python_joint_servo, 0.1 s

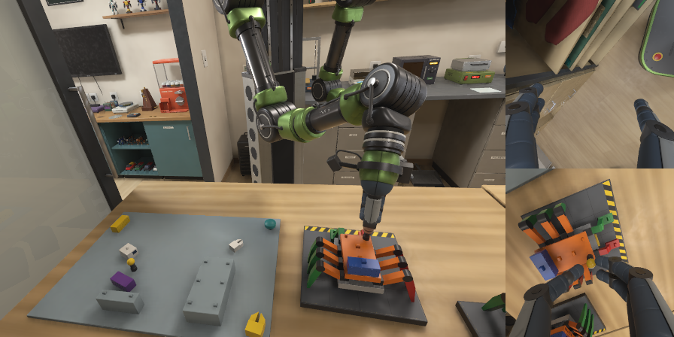R joints -5 21 98 -30 -96 -131, 601 -221 979, -3 6 -100, -60 80 6, 16, tips 0 -17 145, 12 16 146, -12 16 147. L joints 0 -25 117 0 -107 0, 330 221 798, 42 0 -91, -91 0 -42, 126, tips 0 75 145, 12 -74 147, -12 -74 147. Torso joints 672. Base. Camera 841 -559 1312, -80 35 -48, 44 89 -8
right.servo_j([-0.089, 0.358, 1.712, -0.526, -1.674, -2.283])
right.gripper.move(0.016)
right.move_thumb(0.000, -0.017, 0.145)
right.move_index(0.012, 0.016, 0.146)
right.move_middle(-0.012, 0.016, 0.147)
left.servo_j([0.001, -0.435, 2.036, 0.001, -1.866, 0.001])
left.gripper.move(0.126)
left.move_thumb(0.000, 0.075, 0.145)
left.move_index(0.012, -0.074, 0.147)
left.move_middle(-0.012, -0.074, 0.147)
torso.move(0.672)
base.move(0.000, 0.000, 0.000)

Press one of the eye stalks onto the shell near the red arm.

right.servo_j([-0.096, 0.358, 1.715, -0.539, -1.675, -2.283])
right.move_middle(-0.012, 0.015, 0.147)
